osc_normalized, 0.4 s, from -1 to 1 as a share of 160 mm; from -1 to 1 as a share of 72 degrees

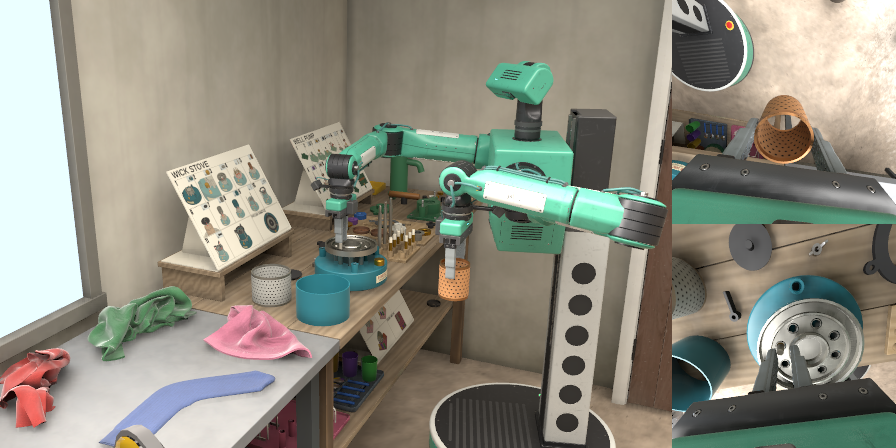R 564 118 920, 0 1 -100, -29 -96 -1, 18. L 239 504 993, -1 0 -100, 26 97 0, 68. Base. Camera 255 2037 1570, 16 -94 -30, -99 -17 0

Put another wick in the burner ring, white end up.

[-0.246, -0.444, 0.070, -0.006, -0.003, 0.000, 0.68, -0.001, -0.002, 0.001, 0.000, 0.000, 0.000, -0.05, 0.000, 0.000, 0.000]
